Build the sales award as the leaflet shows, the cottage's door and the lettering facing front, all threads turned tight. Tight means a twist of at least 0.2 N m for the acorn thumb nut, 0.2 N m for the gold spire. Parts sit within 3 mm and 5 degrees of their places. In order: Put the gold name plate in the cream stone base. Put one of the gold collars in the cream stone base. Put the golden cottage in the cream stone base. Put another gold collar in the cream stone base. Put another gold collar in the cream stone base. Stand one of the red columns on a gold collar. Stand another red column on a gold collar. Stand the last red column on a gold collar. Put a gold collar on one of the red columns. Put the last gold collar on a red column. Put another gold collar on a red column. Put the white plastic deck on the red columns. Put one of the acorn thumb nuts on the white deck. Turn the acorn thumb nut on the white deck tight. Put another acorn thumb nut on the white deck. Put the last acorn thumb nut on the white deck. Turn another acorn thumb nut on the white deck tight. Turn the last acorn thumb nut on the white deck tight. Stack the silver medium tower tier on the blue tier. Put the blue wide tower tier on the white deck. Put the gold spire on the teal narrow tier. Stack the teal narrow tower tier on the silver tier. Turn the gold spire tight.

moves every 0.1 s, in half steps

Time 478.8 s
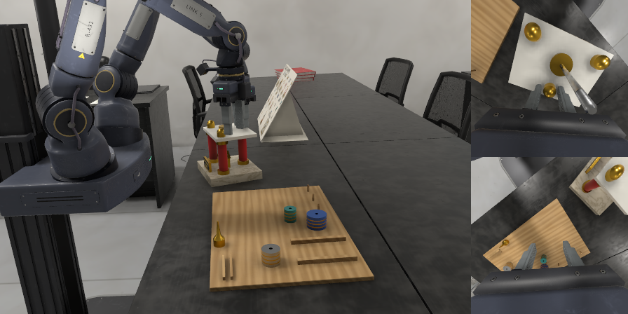C518 R491565512500600500546500589054e432465480 L495579580501600500435501576033e439469600

L497498500499390502500
L500498500500396500488e501498478
L498500499500430500500
L497500500500476500500
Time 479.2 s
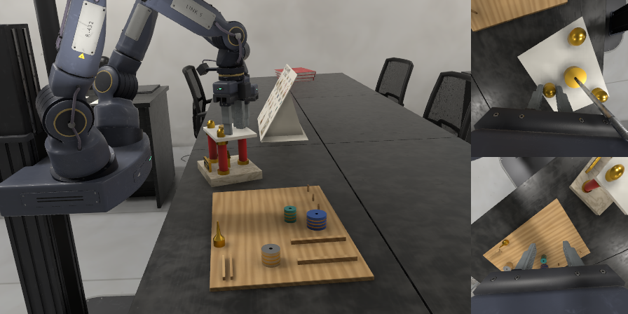C518 R491565512500600500546500589054e432465480 L495579580501600500404501526026e438468596

L498500499500538500500
L498500499501584498500
L498500499500606500494
L498500499500612500500
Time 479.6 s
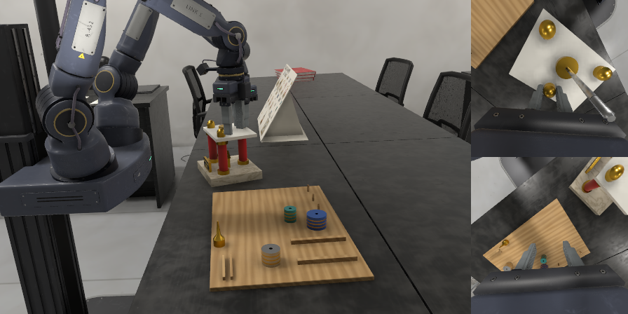C518 R491565512500600500546500589054e432465480 L495579580501600500426501568025e439469600

L498500499500610500500
L498500499501612498500
L498500499501610498500
L498500499500610500500
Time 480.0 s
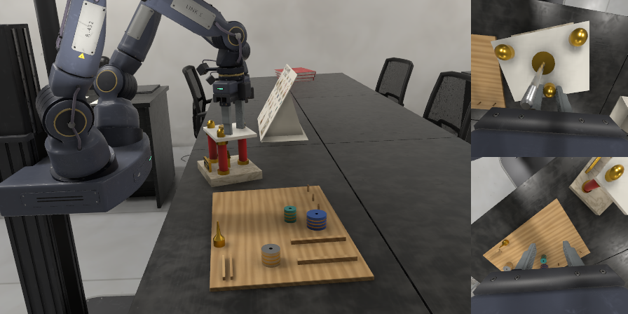C518 R491565512500600500546500589054e432465480 L495579580501600500505500600025e439471605

L498500499500610500500
L498500499500604500510
L498500499501570498508
L498500499501530498500
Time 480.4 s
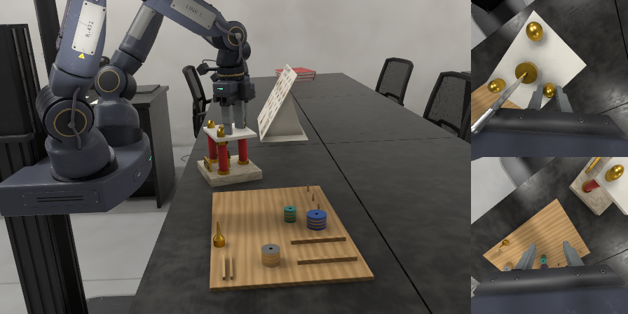C518 R491565512500600500546500589054e432465480 L495579580501600500560500580025e440472610

hold
hold
L499498502
hold
hold
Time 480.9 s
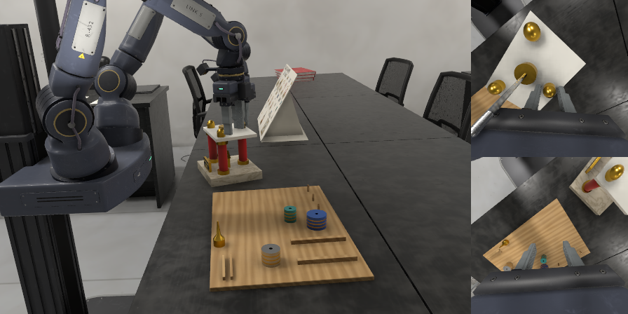C518 R491565512500600500546500589054e432465480 L495579580501600500561500579033e440472610

hold
L498498499500456500500
L498498499499412502500
L498498499500390500500
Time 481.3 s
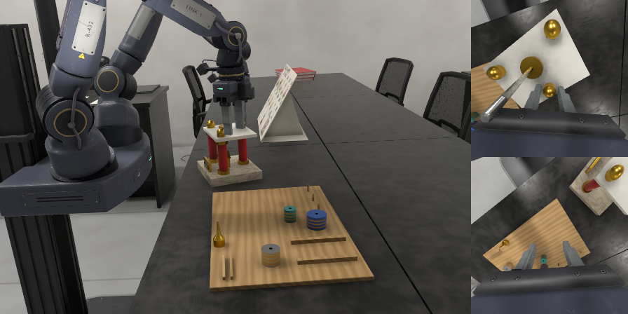C518 R491565512500600500546500589054e432465480 L495579580501600500536500593033e440472608

L498498499500390500500
L497498498498390499500
L497498500498388499500
L497500500500390500500
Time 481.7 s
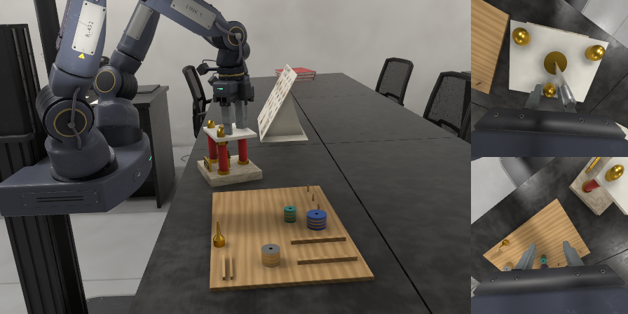C518 R491565512500600500546500589054e432465480 L495579580501600500450501587033e439470602

L498500499499392502500
L498498499497390500500
L497498500498396499487
L497500500500430500500
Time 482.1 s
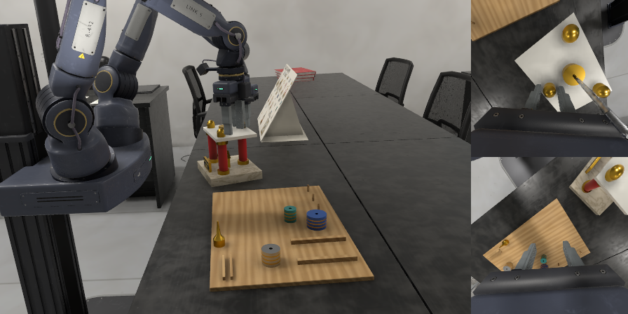C518 R491565512500600500546500589054e432465480 L495579580501600499405501532033e438468597

L498500499500476500500
L500498500500536500500
L499498502501584498500
L499498502501608498500
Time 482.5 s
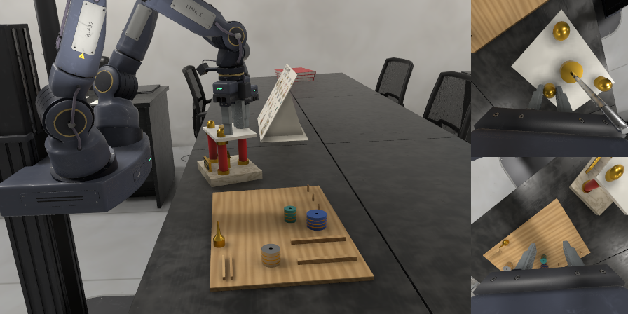C518 R491565512500600500546500589054e432465480 L495579580501600500420501559025e438469598

L499498502501612498495
L500498500500612500500
L500498500503612500500
L500498500501612498500
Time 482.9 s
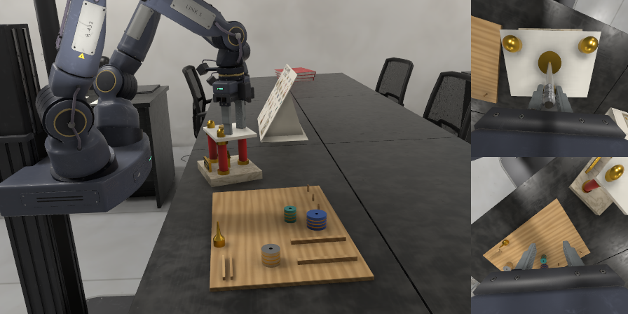C518 R491565512500600500546500589054e432465480 L495579580501600500486500599025e439470603

L500498500501610498500
L500498500501610498500
L500498500501606498510e508514530
L500498500501570498508
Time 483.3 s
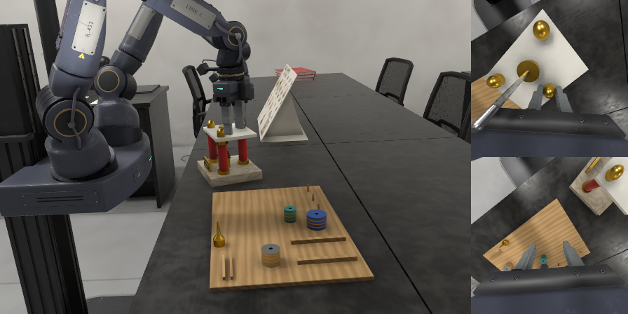C518 R491565512500600500546500589054e432465480 L495579580501600499550500587025e440472609

L500498500501524498500
L500498500500464500500
L500498500500416500500
L498498499500392500500
